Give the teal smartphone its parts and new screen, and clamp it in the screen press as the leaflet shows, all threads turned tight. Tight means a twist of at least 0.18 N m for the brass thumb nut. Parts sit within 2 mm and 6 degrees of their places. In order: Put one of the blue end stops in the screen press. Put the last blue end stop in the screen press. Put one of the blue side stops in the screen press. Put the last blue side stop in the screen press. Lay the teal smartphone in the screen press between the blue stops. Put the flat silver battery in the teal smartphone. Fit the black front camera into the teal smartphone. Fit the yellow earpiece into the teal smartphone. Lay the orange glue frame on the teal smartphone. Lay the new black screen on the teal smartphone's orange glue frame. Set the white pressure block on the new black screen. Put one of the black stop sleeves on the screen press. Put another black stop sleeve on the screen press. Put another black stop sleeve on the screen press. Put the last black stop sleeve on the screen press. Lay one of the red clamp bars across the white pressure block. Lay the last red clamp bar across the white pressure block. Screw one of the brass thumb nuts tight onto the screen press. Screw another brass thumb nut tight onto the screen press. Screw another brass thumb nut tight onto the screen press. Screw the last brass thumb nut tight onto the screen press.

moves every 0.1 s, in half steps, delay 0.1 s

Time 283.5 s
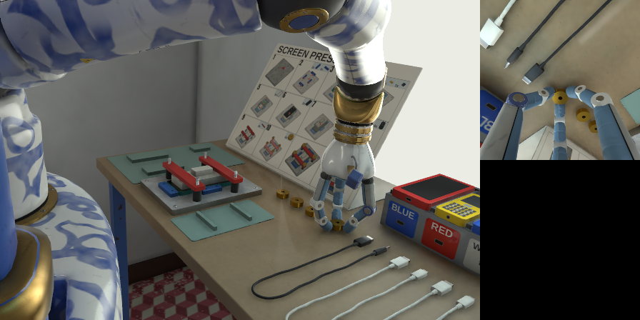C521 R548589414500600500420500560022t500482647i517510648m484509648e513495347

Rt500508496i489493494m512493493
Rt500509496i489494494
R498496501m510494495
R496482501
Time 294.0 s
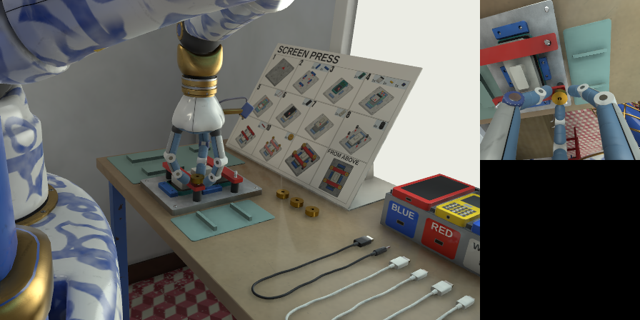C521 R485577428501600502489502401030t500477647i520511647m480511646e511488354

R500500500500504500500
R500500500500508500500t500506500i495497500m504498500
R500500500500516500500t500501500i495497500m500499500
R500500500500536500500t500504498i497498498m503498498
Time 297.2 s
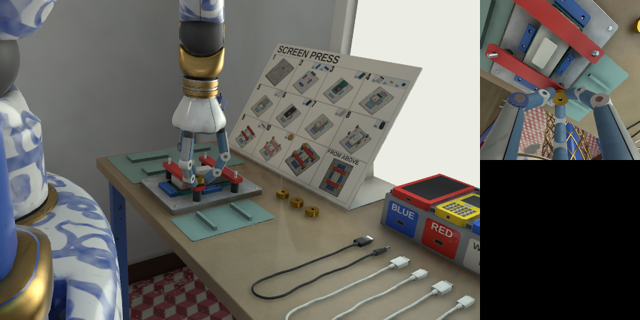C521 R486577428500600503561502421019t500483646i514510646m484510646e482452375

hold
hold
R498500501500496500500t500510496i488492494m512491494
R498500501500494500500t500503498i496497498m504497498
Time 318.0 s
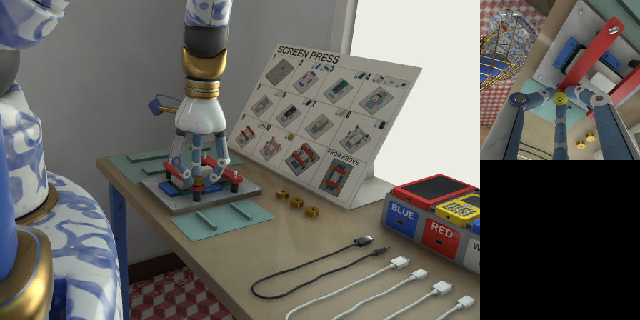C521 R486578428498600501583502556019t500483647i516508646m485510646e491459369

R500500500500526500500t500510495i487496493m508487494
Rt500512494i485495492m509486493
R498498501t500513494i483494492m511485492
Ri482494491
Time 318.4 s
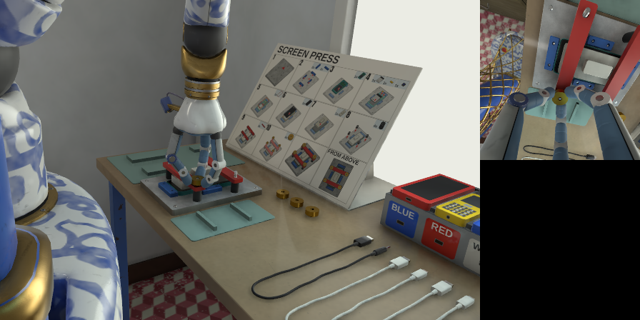C521 R486578428498600501594502535020t500483647i516508646m486511646e489457370

Rm511484491
hold
R498498501500508500500t500521489i474489484m520479484
R498498501500524500500t500528482i466484474m528475474
R498498501500542500500t500529482i465484473m529474473
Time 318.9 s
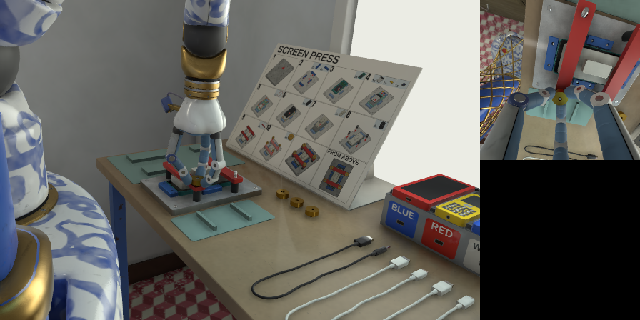C521 R486578428498600501595502531019t500483646i515508646m486511646e489457370

R498498501500556500500
R498498501500572500500e481488508
R498498501502592499500e485490505
R499498502502590499500i465485473m526471474e494494500
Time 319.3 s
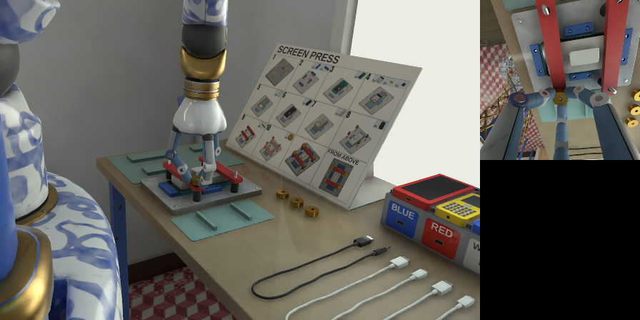C521 R486578428498600502599502486018t500484646i515507646m487512645e486455372

R499498502500568500500
R499498502500550500500e495498504
R499498502500540500500t501528482i463488473m524469474e499500498
R501498504500536500500
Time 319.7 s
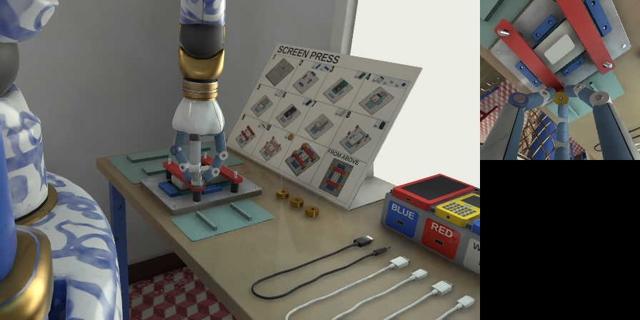C521 R485578428499600503582502443018t500484646i518505646m489512645e485454373

R503498503500532500500t501527483i460489472m526476475
R503498503500530500500m527480477
R503498503500528500500
R503500495498526501500i465482473m526499484
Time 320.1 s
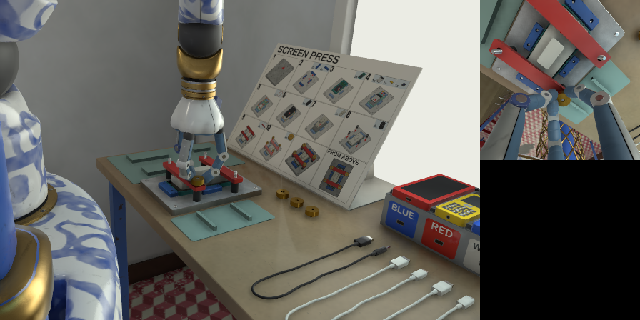C521 R485578430500600503568503427010t500489644i513508645m491491638e483453374

R500500487500524500500t500521486i470481474
R501500489500516500500
R501502489498508499500i468486475m524500486
Rt500522486i467486474m525500485
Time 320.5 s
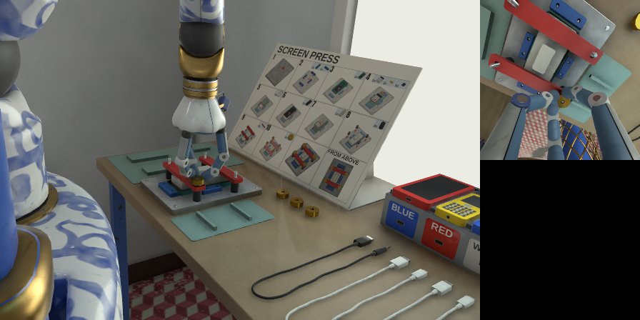C521 R486578430499600504557504418009t500490643i514504645m491491638e482452375

hold
R498502488498500501500
hold
hold
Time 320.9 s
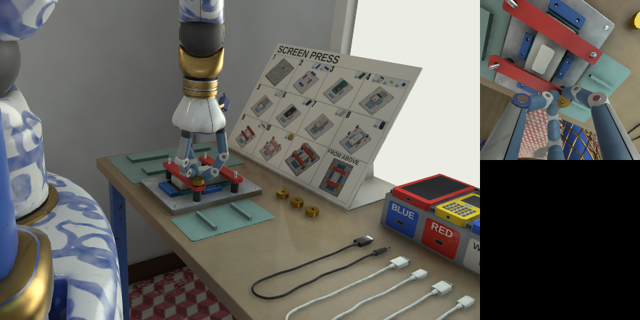C521 R486578430500600504557503418008t500490643i513504645m491491638e482452375

R498494488t500512493i482492489m512497493
R498486488496500499500t500500499i499500500m501500500
R498480488t500499500i501501500m499500500
R498482492t500498500i502503501m499501500
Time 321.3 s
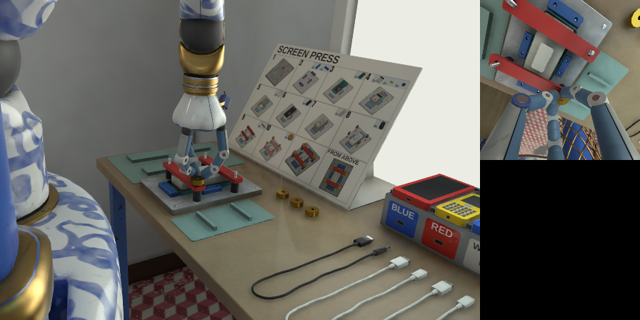C521 R486576429500600502557502418010t500489644i514502645m489491639e481452374

R499490496498500499500t500498500i501503500m499502500
Rt500491501i506506501m493510504
Rt500490502i506506501m491511506
Rt500491502i505505501m493514506
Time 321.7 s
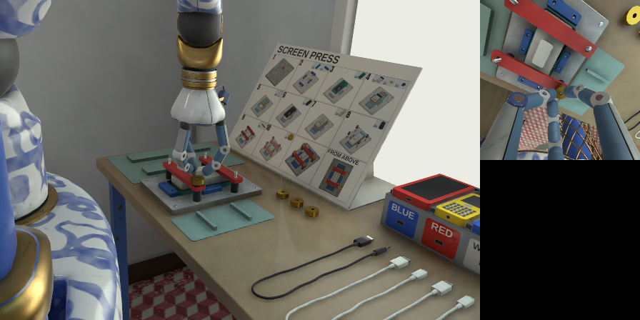C521 R486574428501600501557501418018t500483645i517507646m485496641e480450373

Ri503503501m496512504
Rm498509502
Rt500499500
Ri500501500m499503501
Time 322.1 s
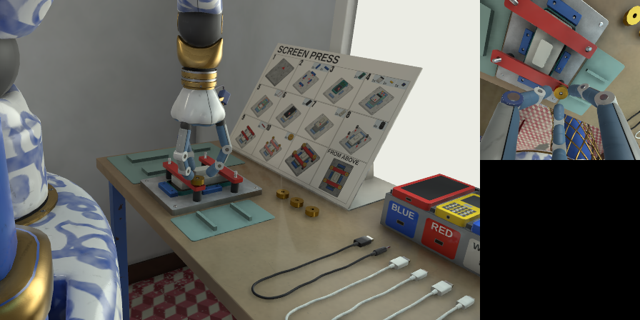C521 R486574428500600501557501418031t500477646i521511647m480510646e480450373

hold
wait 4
R500508500
R500516500
R500518500
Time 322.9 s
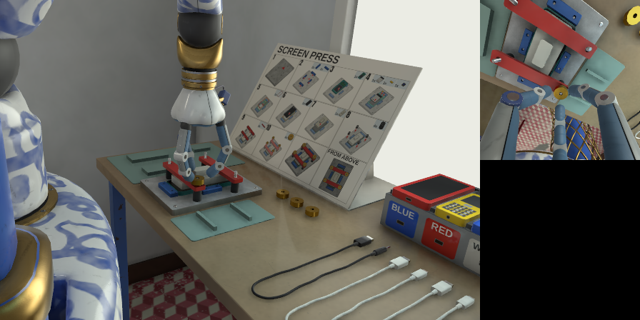C521 R486575428500600501557501418032t500476646i521512647m479512647e480450374

R500516500
hold
hold
R500500500
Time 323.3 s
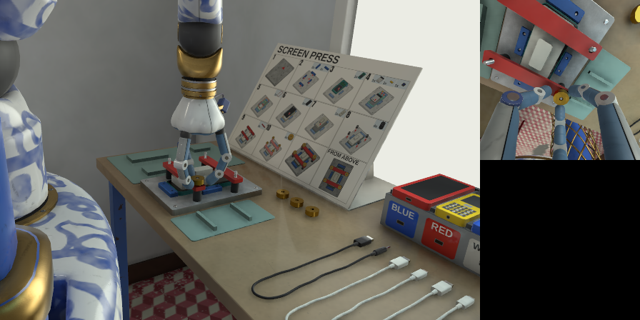C521 R486578428500600501557501418032t500476646i521512647m479512647e482452376

hold
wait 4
R500500500500498500500t500501500i497499499m503498499
R500500500500496500500t500504499i493496497m507496497
R500500500500492500500t500501500i498499499m502499499
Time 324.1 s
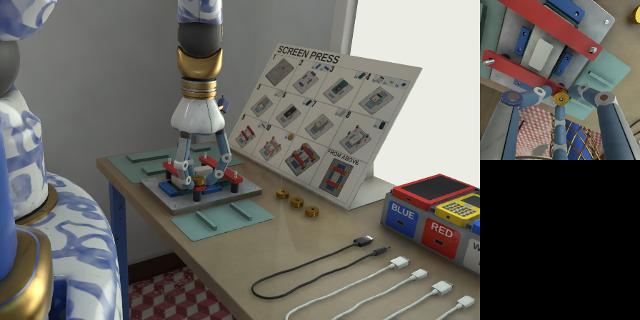C521 R486578428500600501558501418030t500477646i520511646m480511646e482452376

R500498500500484500500t500499501i502501501m498501501
R500498500500464500500
R502500499500442500500
R502500499500422500500
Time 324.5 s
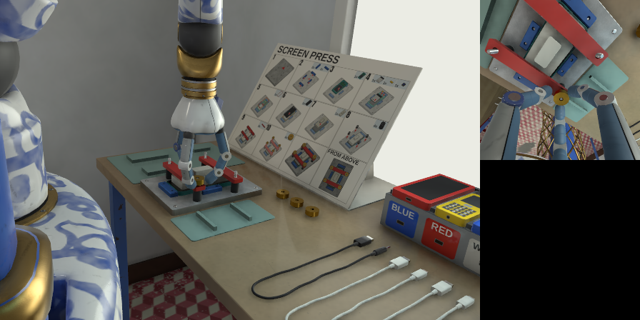C521 R486578428500600501573501431030t500477647i520512647m480511646e483453375

R500500500500406500500
R500500500500398500500
R502500499500398500500
R502498499500398500500
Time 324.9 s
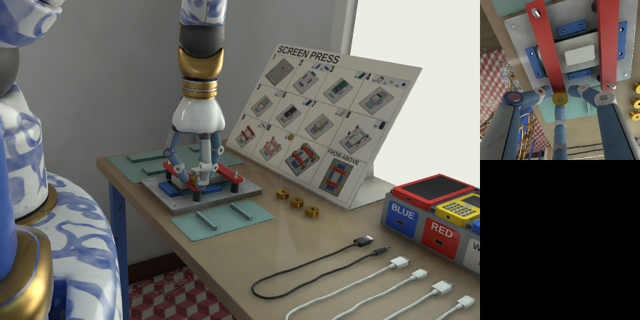C521 R486578428500600501600500495031t500477647i520512647m480511647e489457370

R500498500500398500500
R500500500500398500500
R500500500500398500500
R500500500500396500500
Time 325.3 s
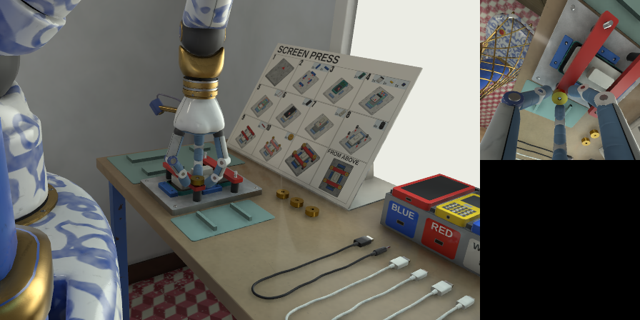C521 R486578428500600501576500565031t500477647i520512647m480511647e496463365

R499500498500402500500e528534481
R500500500500424500500
R500500500499452498500
R500500500499476498500
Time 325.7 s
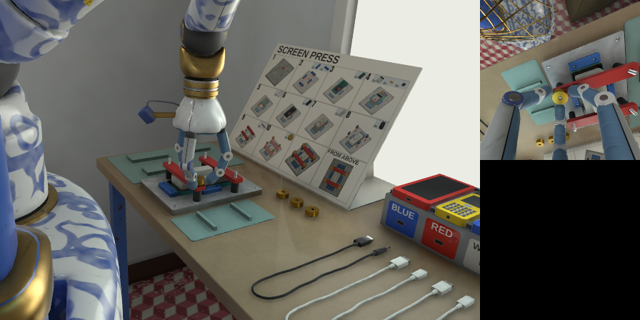C521 R486578428499600501523499597031t500477647i520512647m480511647e501469361

hold
hold
hold
Rt500503500i497498500m502499500
Rt500505500i496497500m504498500
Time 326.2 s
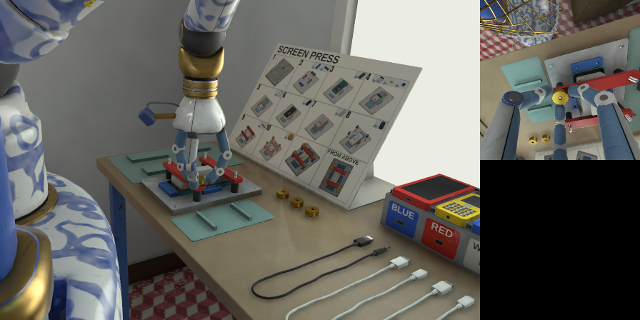C521 R486578428500600501516499599031t500477647i520512647m480511647e501470361

Rt500505500i495497500m504498500
Rt500505500i495497500m505497500
Rt500501500i500500499m505497500
R500500500t500502499i497498498m502499499
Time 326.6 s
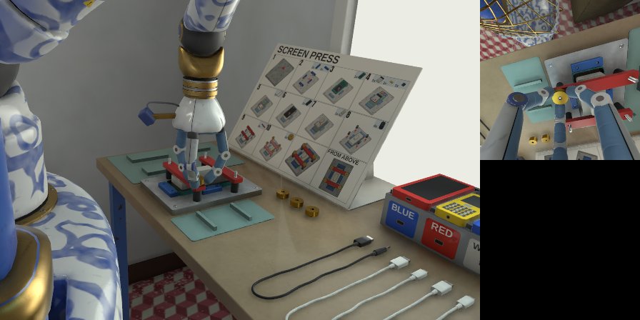C521 R486578428500600501516499599022t500481647i517510648m484509647e501470361

Rt500513494i483490491m514492492
Rt500522488i473485483m524486483
Rt500522488i473484482m525485482
hold
Ri476483483m524486483
hold
hold
Rt500523487i473481480m527484481
Rt500526484i470480476m530482477
Rt500528482i467478473m532480473
Ri468478473
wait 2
R500498500500512500500
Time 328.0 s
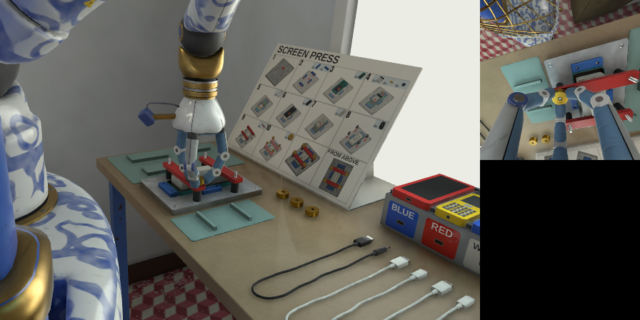C521 R486578428500600501517499599018t500483646i514510646m486509646e501470361

R500498500500528500500
R500498500500542500500t500526484i471479476m529481476
R498498501500548500500t500520489i476484483m522484484
R498498501501546502500t500522488i473485482m521481483
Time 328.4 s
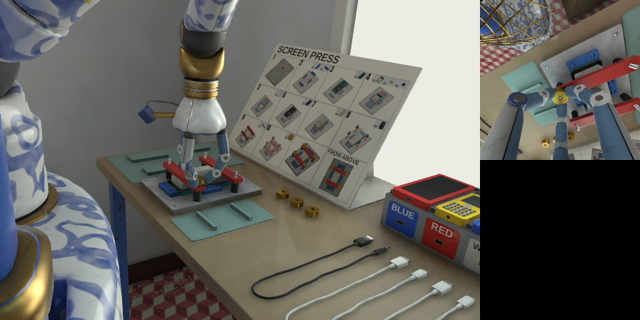C521 R486578428500600501539499592018t500483646i517507646m489511645e500468362

R498498501500540500500t500525486i468485478m523478480
R498498501500534500500t500527483i465485474m525475476
R496498501500530500500t500528482i462486472m524473475
R496498501502528499500m522472476
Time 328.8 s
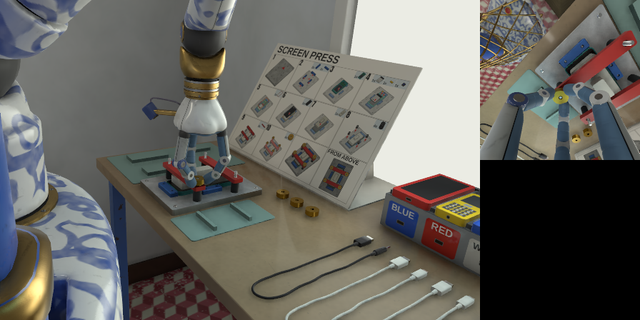C521 R486578428500600500562500578019t500483646i519503646m492513645e498466364

R497498503502526499500i461489473m521470476
R495498504500524500500
R495498506500522500500t501528482i459491472m519468476
R495498506502520499500t501528482i458492472
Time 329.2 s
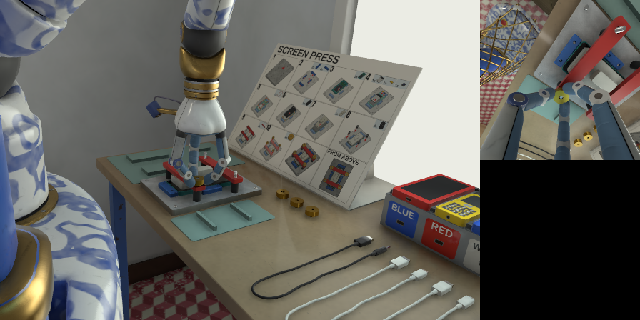C521 R486578427500600500575500566019t500483646i519502646m492514645e497464365

R500498500500518500500t501526484i464496478m519466477
Rt501527484m520464475
Rt501529481i465497477m521462472
Rt501529481i465498477m520461472
